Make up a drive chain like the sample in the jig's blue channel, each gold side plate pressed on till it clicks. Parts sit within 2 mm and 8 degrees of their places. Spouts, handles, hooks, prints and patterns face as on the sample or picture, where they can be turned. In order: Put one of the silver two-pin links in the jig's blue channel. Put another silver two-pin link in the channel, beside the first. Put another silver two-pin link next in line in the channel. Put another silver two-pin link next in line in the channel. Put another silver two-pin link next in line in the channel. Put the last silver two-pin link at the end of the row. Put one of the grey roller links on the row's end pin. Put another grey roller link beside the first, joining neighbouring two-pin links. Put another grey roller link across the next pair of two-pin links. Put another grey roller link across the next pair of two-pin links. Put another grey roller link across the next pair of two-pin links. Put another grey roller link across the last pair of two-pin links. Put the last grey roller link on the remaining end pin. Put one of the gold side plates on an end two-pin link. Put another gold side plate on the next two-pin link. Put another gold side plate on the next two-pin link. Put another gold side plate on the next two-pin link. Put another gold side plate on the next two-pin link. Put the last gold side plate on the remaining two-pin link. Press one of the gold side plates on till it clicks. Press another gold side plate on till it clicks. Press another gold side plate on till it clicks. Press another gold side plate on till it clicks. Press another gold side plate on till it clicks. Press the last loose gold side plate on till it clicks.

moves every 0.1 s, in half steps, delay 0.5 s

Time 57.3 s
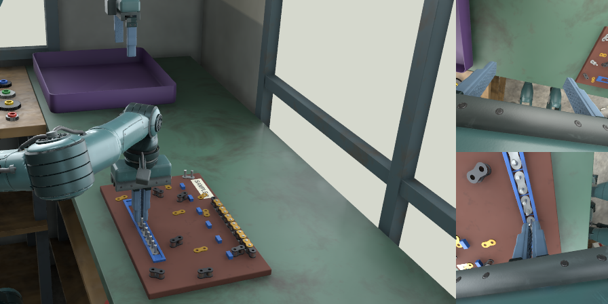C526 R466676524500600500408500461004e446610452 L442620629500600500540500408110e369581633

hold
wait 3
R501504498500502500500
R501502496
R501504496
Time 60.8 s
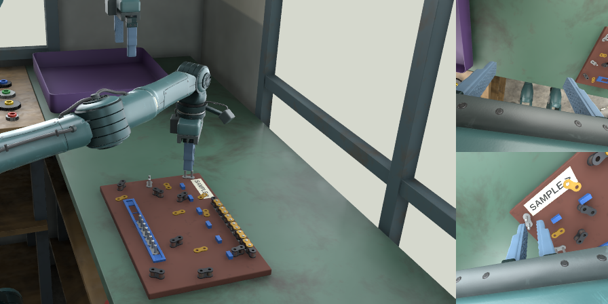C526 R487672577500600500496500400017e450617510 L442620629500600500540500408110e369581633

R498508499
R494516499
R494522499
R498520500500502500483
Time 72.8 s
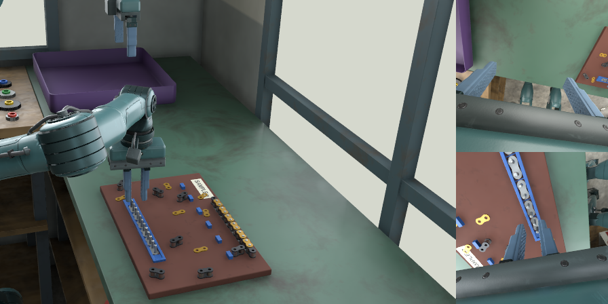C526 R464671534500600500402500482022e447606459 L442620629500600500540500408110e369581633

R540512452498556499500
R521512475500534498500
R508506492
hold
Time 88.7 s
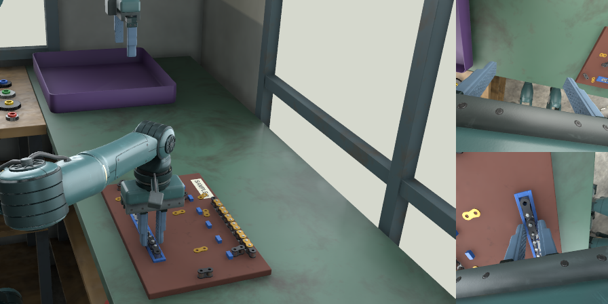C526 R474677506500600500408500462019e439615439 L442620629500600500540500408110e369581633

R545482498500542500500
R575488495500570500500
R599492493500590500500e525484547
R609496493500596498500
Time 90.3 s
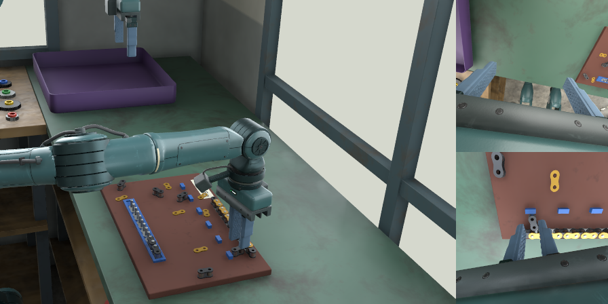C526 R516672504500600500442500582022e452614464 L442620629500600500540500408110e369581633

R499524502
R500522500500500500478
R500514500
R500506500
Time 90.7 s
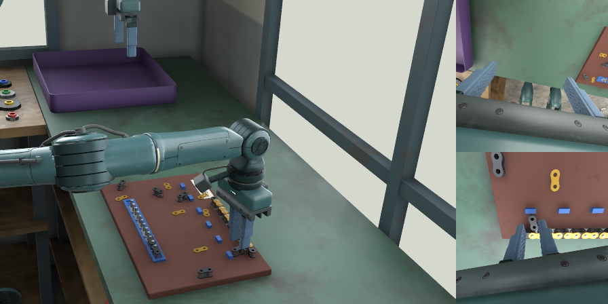C526 R516673504500600500442500582022e452614464 L442620629500600500540500408110e369581633

hold
hold
hold
hold
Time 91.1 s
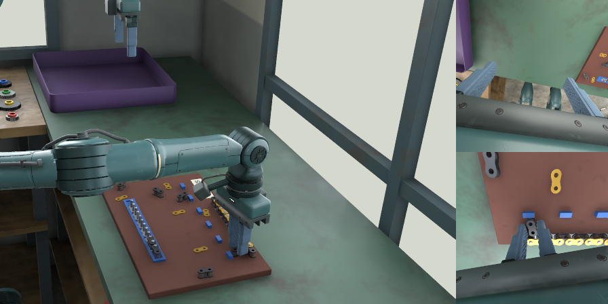C526 R516677504500600500442500582014e452616464 L442620629500600500540500408110e369581633

R500492500
R500482500
R500468502
R499464502500498500500e495480505
R484470504500484500500
R464480506500466500500
R429486512500438502500
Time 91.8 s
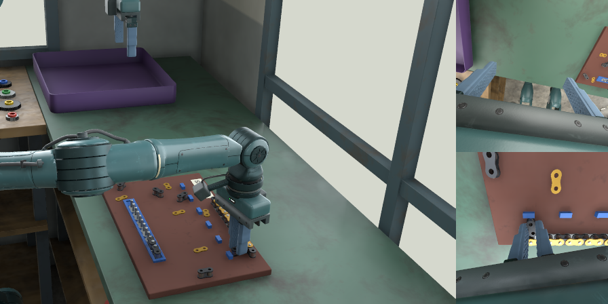C526 R516675504500600500442500582013e452615464 L442620629500600500540500408110e369581633

R400488519500416502500
R382492523500402502500
R383496525502402501500e471494445
R382502523500402502500
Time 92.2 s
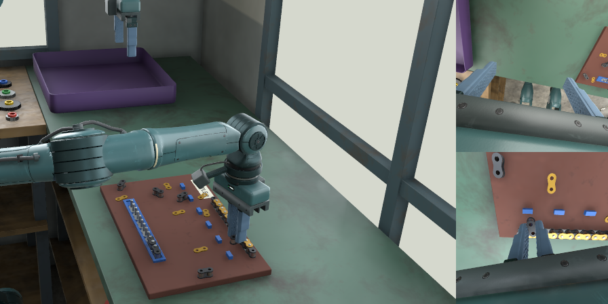C526 R512670505500600500433501574013e450612462 L442620629500600500540500408110e369581633

R386504522500406502500
R411510516500424502500
R445512511500448502500
R475514506500474502500
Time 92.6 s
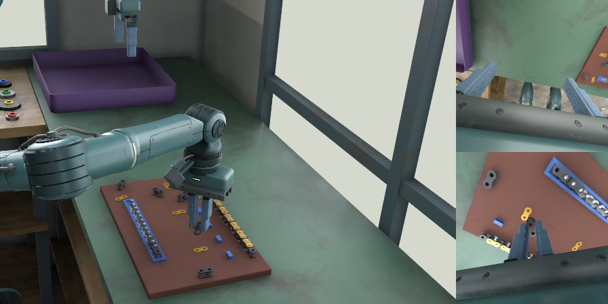C526 R493668509501600500404501527013e445610452 L442620629500600500540500408110e369581633

R490512502500490502500
hold
hold
hold
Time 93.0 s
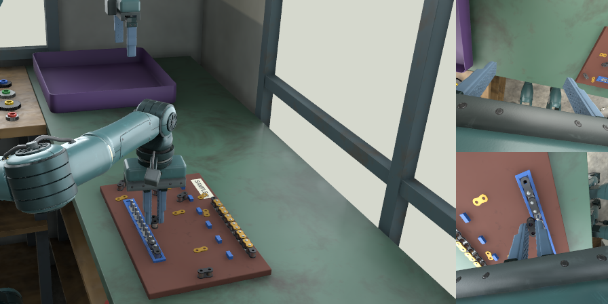C526 R473669512501600500405501469013e441611444 L442620629500600500540500408110e369581633

hold
R500504502500502500500
R500508502500504500500
R500510500
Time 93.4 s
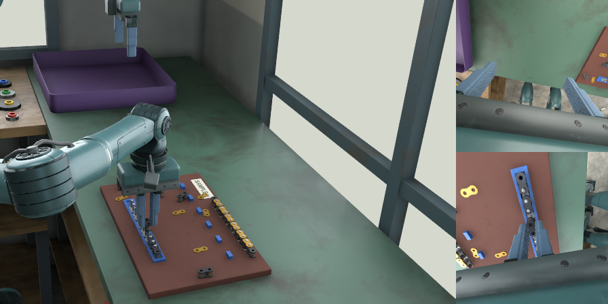C526 R471671513500600500408500461013e441612443 L442620629500600500540500408110e369581633

R500510500
R500510500
R500512500
R500512500
R500512500
R500510500e500498502
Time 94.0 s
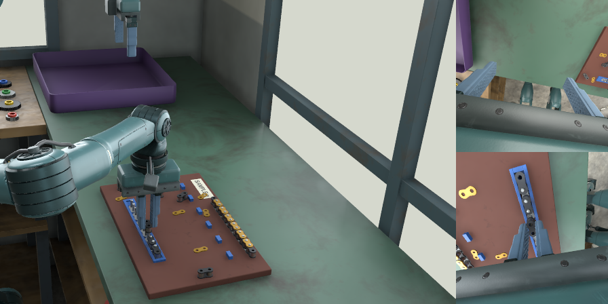C526 R471672513500600500407500463013e442612443 L442620629500600500540500408110e369581633

R498506499e498494500
R498502499
R500504500
R500506500
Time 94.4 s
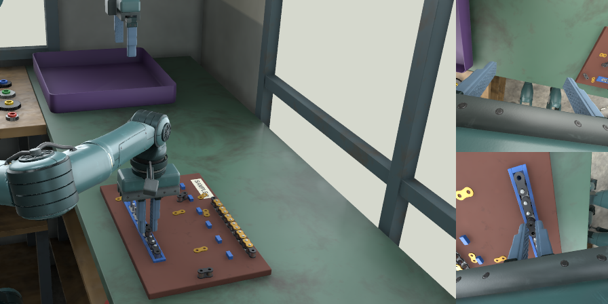C526 R471675513500600500407500463013e442613443 L442620629500600500540500408110e369581633

hold
hold
hold
R500502500500500500510
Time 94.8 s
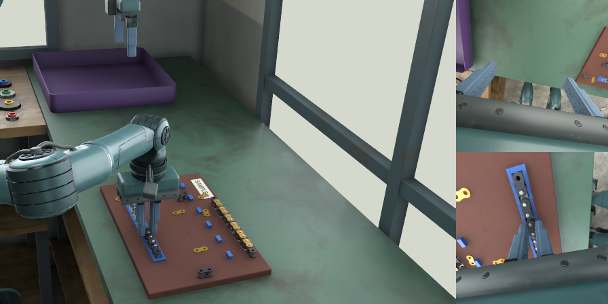C526 R471676513500600500407500463013e442613443 L442620629500600500540500408110e369581633

R500502500500500500506
hold
hold
R500496500
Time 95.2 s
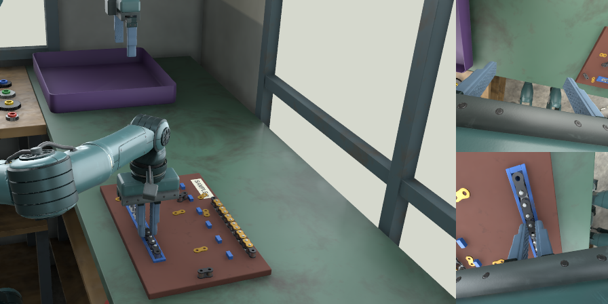C526 R471676513500600500407500463013e442613444 L442620629500600500540500408110e369581633

R500490500
R500482500
R500478500
R505480497500492500503
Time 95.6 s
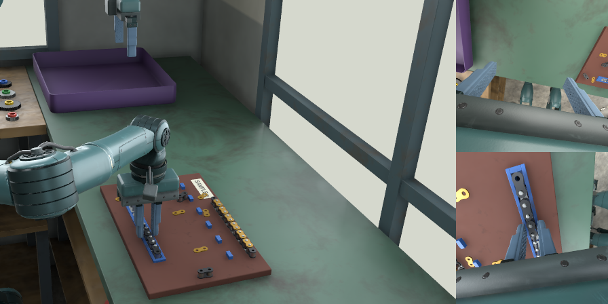C526 R471677513500600500407500463019e442613444 L442620629500600500540500408110e369581633

R514484489500478500500
R529486473500456500500
R545490457500434500500
R557494446500418500500
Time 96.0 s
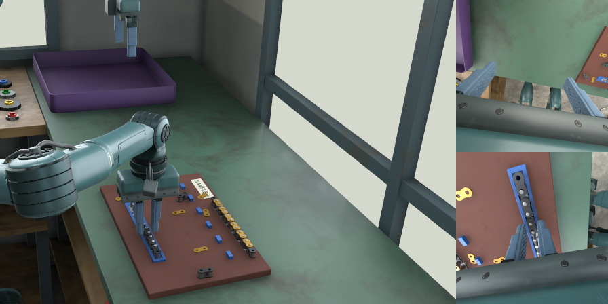C526 R471674513500600500407500463019e442612443 L442620629500600500540500408110e369581633

R561496443500412500500e495512487
R562498440500410500500e496508491
R561500443500412500500
R563504442500412500500
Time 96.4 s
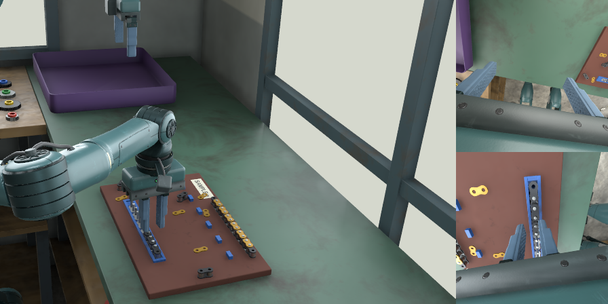C526 R475671509500600500418500443022e441613442 L442620629500600500540500408110e369581633

R561504443500412498500
R552506451500422498500
R537510465500440498500
R520510481500464500500
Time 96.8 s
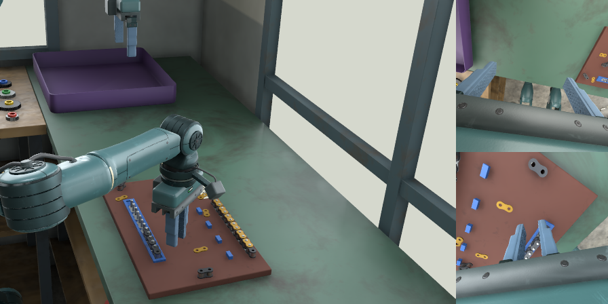C526 R488670497500600500466500406022e440615439 L442620629500600500540500408110e369581633

R506506492500484500500
hold
hold
hold
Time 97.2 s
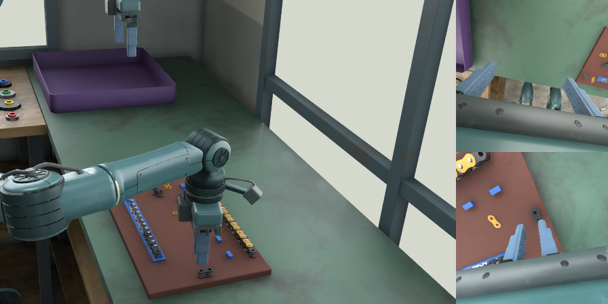C526 R500671486500600500527500404022e441619439 L442620629500600500540500408110e369581633

R500508502500502500500
R500518502
R500524502500502500500
R500522500500502500478
R500516500e500500500
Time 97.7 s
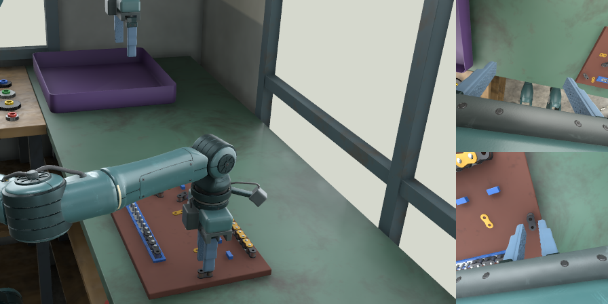C526 R501672485500600500534500406022e441619439 L442620629500600500540500408110e369581633

Re500494502
hold
hold
hold
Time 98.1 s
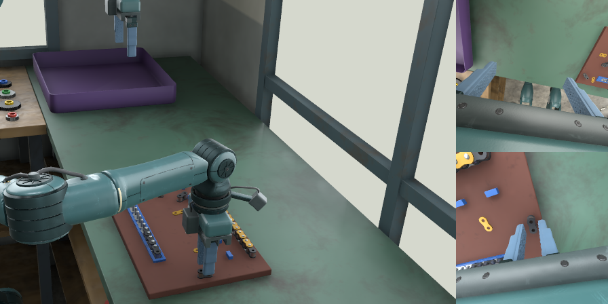C526 R501675485500600500533500405022e441620439 L442620629500600500540500408110e369581633

hold
R500492500
R500480500
R500468500
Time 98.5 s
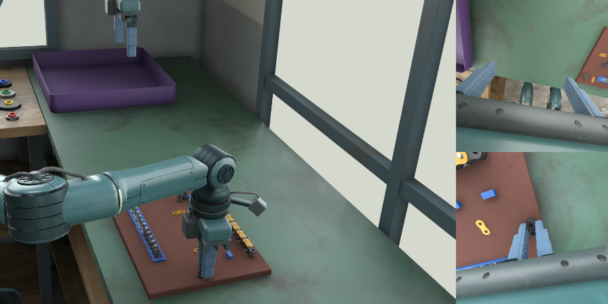C526 R501677485500600500532500405013e441620439 L442620629500600500540500408110e369581633

R499466502500502500500
R490474511498514500500
R480480521498530500500
R461486544500554500500
R443490563500574500500
R432494571500586500500e499484506
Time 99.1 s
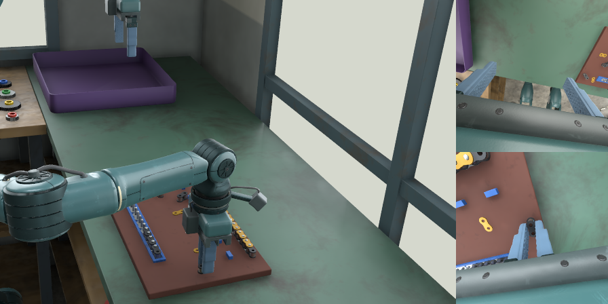C526 R501673485500600500532500405013e441619439 L442620629500600500540500408110e369581633

R433496573500588500500e501478512
R431498574500588500500e504478518
R433500573500588500500e507478523
R433502573500588500500e511476528
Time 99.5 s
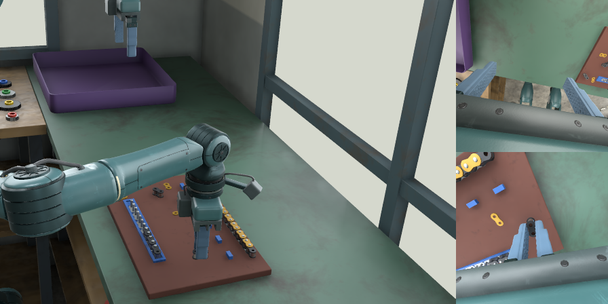C526 R497669490500600500511500401013e440617439 L442620629500600500540500408110e369581633

R436506568500584502500e511478530
R449510553502570501500e508482525
R468512532502548500500e506492517
R487512515500526500500
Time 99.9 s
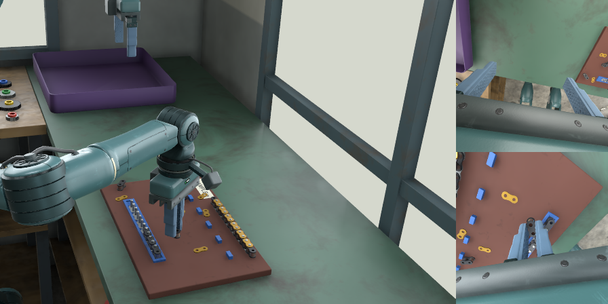C526 R483668505500600499452500412013e441613442 L442620629500600500540500408110e369581633

R495510505
R500506500
hold
hold
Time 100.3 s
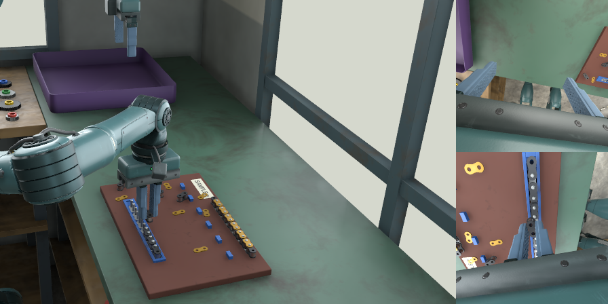C526 R470669518500600500412500452013e443609448 L442620629500600500540500408110e369581633

hold
R500502500
R500504500
R500508500
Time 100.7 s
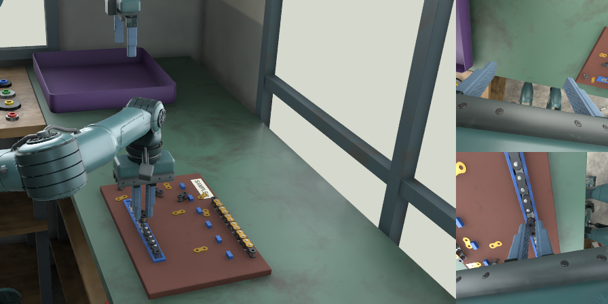C526 R468671520500600500407500462013e444609449 L442620629500600500540500408110e369581633

R500510500
R500512500
R500512500
R500512500
R500512500
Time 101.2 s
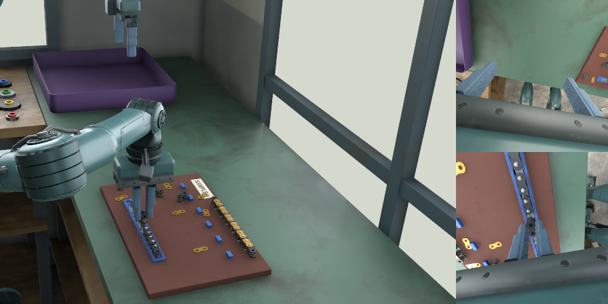C526 R468672520500600500407500462013e444609449 L442620629500600500540500408110e369581633

R500510500
R500508500
R498504499
R498504499
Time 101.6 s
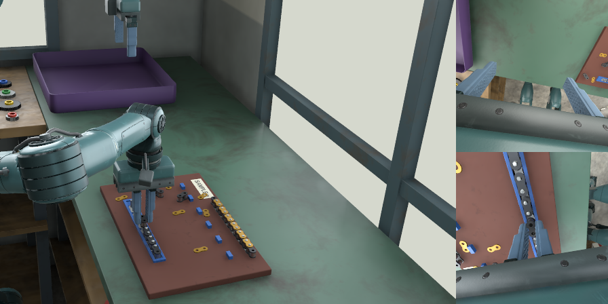C526 R468674520500600500407500462013e444610449 L442620629500600500540500408110e369581633

R500504500
R500504500
hold
R500502500
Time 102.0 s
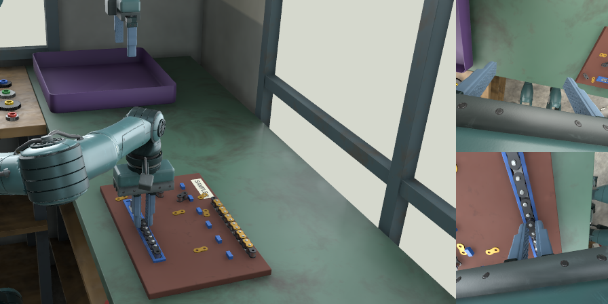C526 R468676520500600500407500462013e444611449 L442620629500600500540500408110e369581633

hold
R500502500500500500510
R500502500500500500506
hold
